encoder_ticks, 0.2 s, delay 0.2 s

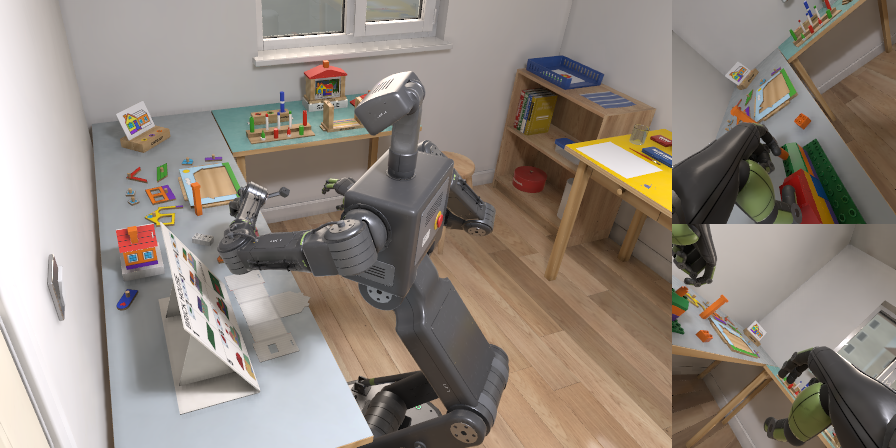R joints -39 30 10 131 -39 -31 60, 377 -382 111, 64 -30 -71, 73 -6 68, 55, tips 15 12 124, 24 81 125, 6 81 125, -10 40 66, -22 39 60. L joints 66 2 -82 69 39 -51 39, 558 -141 88, 10 -7 -99, -79 60 -12, 27, tips 16 -18 106, 16 -76 108, 7 -44 74, -10 -40 66, -22 -39 59. Torso joints 396. Base. Camera -340 1080 1109, 36 -75 -56, -89 -45 3
1608,2395,2166,3536,1604,1701,2733,55,15,12,124,24,81,125,6,81,125,-10,40,66,-22,39,60,2800,2067,1116,2833,2495,1468,2489,27,16,-18,106,16,-76,108,7,-44,74,-10,-40,66,-22,-39,59,396,0,0,2048

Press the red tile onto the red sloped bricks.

1608,2395,2165,3537,1603,1700,2733,55,15,12,124,24,82,125,6,81,125,-10,40,65,-22,39,60,2805,2074,1122,2849,2493,1459,2491,29,14,-16,107,16,-76,108,7,-44,73,-10,-40,65,-21,-39,59,396,0,0,2048
